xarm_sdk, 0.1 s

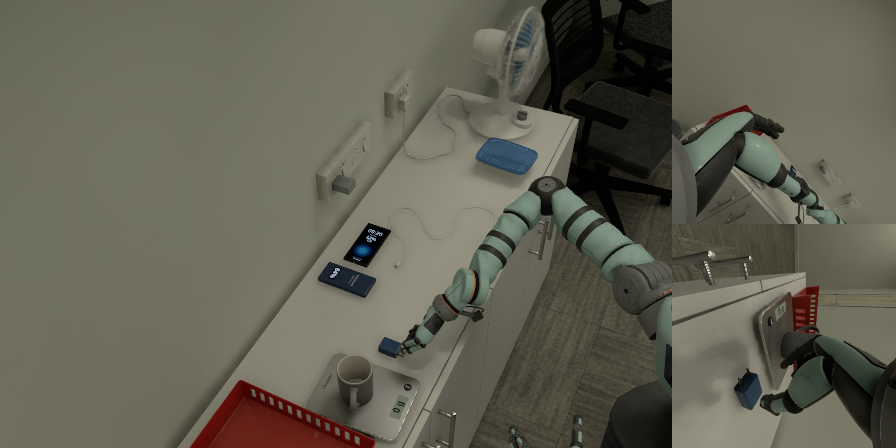R 543 -413 69, 46 -47 -75, 71 71 -1, 29, tips 13 11 105, 13 67 106, 5 37 62. L 490 54 414, -21 -98 6, -96 21 19, 81, tips 13 10 103, 18 -89 104, 3 -89 105. Camera 909 559 1453, -16 -70 -69, -96 28 -6
right.set_servo_cartesian([543.3, -413.3, 68.6, -179.6, 41.3, 135.1])
right.set_gripper_position(304)
right.move_thumb(12.9, 10.8, 104.5)
right.move_index(13.0, 67.2, 105.7)
right.move_middle(5.3, 37.2, 61.8)
left.set_servo_cartesian([490.4, 54.3, 413.6, 72.4, -78.3, 5.3])
left.set_gripper_position(850)
left.move_thumb(12.7, 10.3, 103.3)
left.move_index(17.8, -89.0, 104.3)
left.move_middle(3.4, -89.5, 105.3)

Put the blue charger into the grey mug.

right.set_servo_cartesian([543.3, -413.0, 68.8, -179.6, 41.3, 135.1])
right.set_gripper_position(346)
right.move_thumb(12.9, 7.8, 104.5)
right.move_index(13.0, 71.2, 105.8)
right.move_middle(5.3, 36.1, 62.3)
left.set_servo_cartesian([490.1, 54.3, 413.8, 72.2, -78.4, 5.5])
